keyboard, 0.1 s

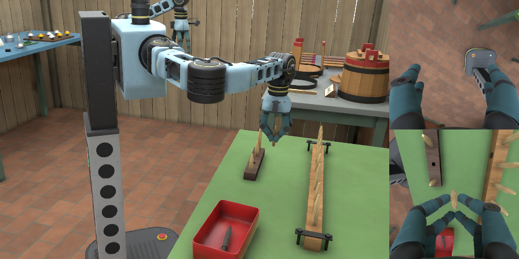R 253 469 1107, 1 100 0, 95 -1 -30, 10, tips 18 -13 130, 19 13 130, -19 8 131, -19 -6 131. L -60 337 1818, 0 100 0, 31 0 -95, 112, tips 19 66 131, 19 -66 131, -19 -66 131, -19 66 131. Base. Camera 642, 1 38 93, 100 -1 0

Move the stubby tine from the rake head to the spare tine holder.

R> a10 f4 w17 x10 index 0 -1 0
